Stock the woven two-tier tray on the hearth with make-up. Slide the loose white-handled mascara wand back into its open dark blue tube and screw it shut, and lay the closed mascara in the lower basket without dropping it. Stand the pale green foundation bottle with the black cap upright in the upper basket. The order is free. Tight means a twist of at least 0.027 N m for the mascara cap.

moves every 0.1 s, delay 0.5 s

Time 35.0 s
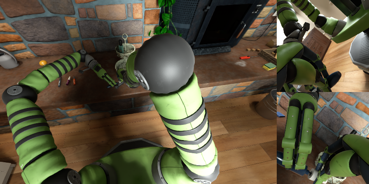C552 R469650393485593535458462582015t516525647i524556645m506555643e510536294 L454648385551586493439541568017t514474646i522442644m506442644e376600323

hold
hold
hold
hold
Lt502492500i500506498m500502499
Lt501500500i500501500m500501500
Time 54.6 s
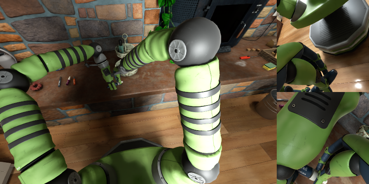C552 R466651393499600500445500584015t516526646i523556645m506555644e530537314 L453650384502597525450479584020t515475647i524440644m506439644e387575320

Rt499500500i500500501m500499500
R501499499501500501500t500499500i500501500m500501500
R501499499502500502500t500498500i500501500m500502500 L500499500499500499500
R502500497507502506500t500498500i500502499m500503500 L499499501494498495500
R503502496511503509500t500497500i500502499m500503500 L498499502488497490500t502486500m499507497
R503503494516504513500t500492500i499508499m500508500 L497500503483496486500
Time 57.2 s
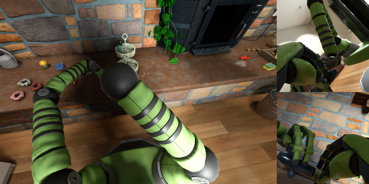C552 R467654392451544576494412547032t515517647i523565644m506564644e483567311 L453652384566562456457578545020t516475647i524440645m505439644e387623334

Rt500503500i500499500m500499500
Rt500507500i500496499m500498500
R500499500499500499500t500506500i500497499 L501499499501500501500
R500498500494499495500t500505500i500496499m500498499e494491482 L502498499506501505500
R501495501488498490500t501507500i499495499m500497499e496479472 L502496499512503509500
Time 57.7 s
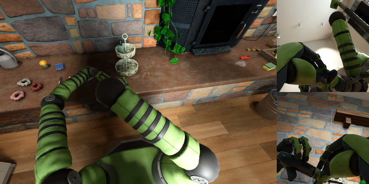C552 R466654391450519584512405528022t515524647i523561643m506561643e475582314 L454652383576540449469591526020t515475647i524440645m505439644e387632333

R501493501483496487500t501508500i499494499e501466467 L502494499517504514500
R501493501481496485500t501510500i499494498m500496499e512456473 L502494499519505516500
R501494501480496484500t501512500i499493498e525449482 L503494499520505517500
R500494501480496483500t501513499i499492497m500496498 L503495498520505516500
R500493501480495483500t502514499 L503494498521505516500
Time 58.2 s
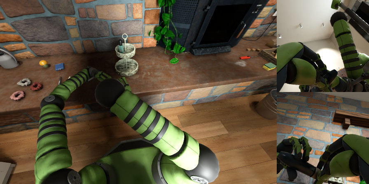C552 R466654391449524583508406532020t515525647i523560643m506560643e474580310 L454652383575545450466589530020t516475647i524440645m505439644e387630333

R500493502480495483500 L503494497521505516500
R499494502479495484500m500495498 L503494498521505517500
R499494502479495484500 L503495497520505517500
R499494502479495484500 L504495497520505517500
R499494503480495484500 L504496497520505516500e498465490
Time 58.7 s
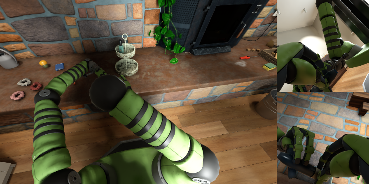C552 R466654392453551572489416553018t514526647i523559643m506560643e482562302 L454652384561568460453572551020t516475647i524440645m505439644e387616333

R499495503480495483500 L504495497520505516500e498466489
R498495503480496483500 L504496497520505516500
R498495503480496483500 L504496496520505516500
R498496503480496484500 L504497496520505516500
R498496504480495484500 L504497496520504516500
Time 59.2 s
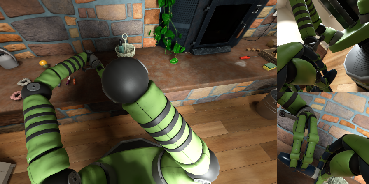C552 R466654391463578550469438572018t514527646i523559643m506560643e496545296 L453651384542588478445544571020t516475647i524440645m505440644e386600330

R498497504480495484500 L504497496520504516500
R498496505480495484500 L504497496520504516500
R498495504482496485500 L504497496519505515500
R499495503486497489500 L503498497515504511500
R500496501
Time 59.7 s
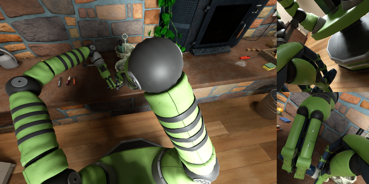C552 R466654391479595525453468583018t515527646i523560643m506560643e512537300 L453651384521598502444511582020t516475647i524440645m505439644e385586325

Rt503513500i499491496
L500499499501500501500
R500499499
R500499499500500500500
hold
